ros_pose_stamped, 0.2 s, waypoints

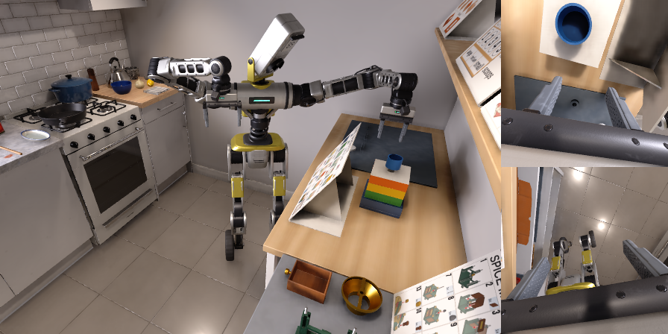R 364 -173 1185, 0 0 -100, 0 -100 0, 110. L 421 467 1138, 2 -1 -100, -49 -87 0, 66. Base. Camera 1391 -141 1632, -84 6 -53, 7 100 0
right_pose: {position: {x: 0.3641, y: -0.1729, z: 1.1849}, orientation: {x: -1.000, y: 0.000, z: 0.000, w: 0.001}}
right_gripper: {position: 0.1100}
left_pose: {position: {x: 0.4207, y: 0.4673, z: 1.1376}, orientation: {x: 0.967, y: -0.253, z: 0.013, w: 0.003}}
left_gripper: {position: 0.0657}
base: {forward: 0.0000, left: 0.0000, turn_left: 0.000}

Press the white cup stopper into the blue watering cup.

right_pose: {position: {x: 0.3644, y: -0.1729, z: 1.1848}, orientation: {x: -1.000, y: 0.000, z: 0.000, w: 0.001}}
left_pose: {position: {x: 0.3631, y: 0.4722, z: 1.1200}, orientation: {x: 0.973, y: -0.231, z: 0.025, w: 0.008}}
left_gripper: {position: 0.0697}
base: {forward: 0.0000, left: 0.0000, turn_left: -0.001}
